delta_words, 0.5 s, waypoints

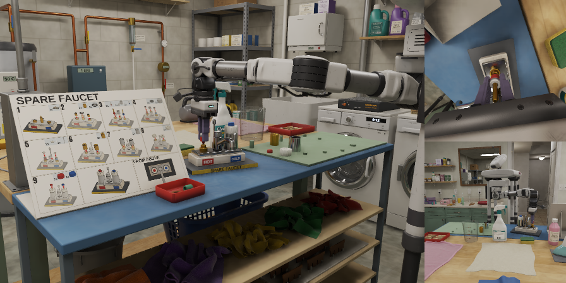R -26 243 1209, 0 100 -1, -42 1 91, 20. Base. Camera 1208, 0 21 98, 100 -1 0

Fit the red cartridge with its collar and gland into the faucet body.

R down 10 close 19 B500500500
